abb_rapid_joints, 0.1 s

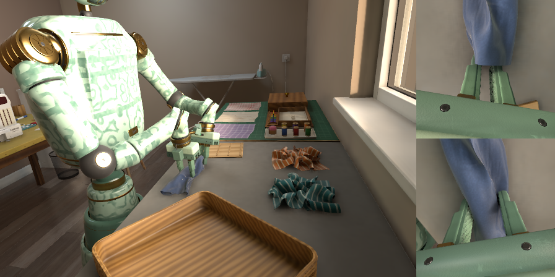R joints 28 5 -62 98 66 -120 27, 320 34 21, 1 11 -99, 98 -18 -1, 33. L joints 22 35 -43 107 86 -104 -31, 344 146 19, -11 -31 -95, -95 32 0, 12. Torso joints 370. Base. Camera 670 -792 454, -28 90 -33, 96 27 -8
T_ROB_R: MoveAbsJ [27.8,5.2,-61.8,98.2,65.8,-120.4,27.1], vmax, fine, tool0;
T_ROB_R: g_MoveTo 33.5;
T_ROB_L: MoveAbsJ [21.5,34.6,-43.0,107.3,85.6,-103.6,-31.0], vmax, fine, tool0;
T_ROB_L: g_MoveTo 12.1;
Set_torso [370.1];
Set_base [0.0,0.0,0.0];

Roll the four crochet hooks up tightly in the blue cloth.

T_ROB_R: MoveAbsJ [27.9,5.1,-61.8,98.1,65.7,-120.3,27.0], vmax, fine, tool0;
T_ROB_L: MoveAbsJ [21.0,34.8,-42.1,106.5,86.9,-102.1,-33.3], vmax, fine, tool0;
T_ROB_L: g_MoveTo 8.1;
Set_base [0.0,-0.1,0.0];
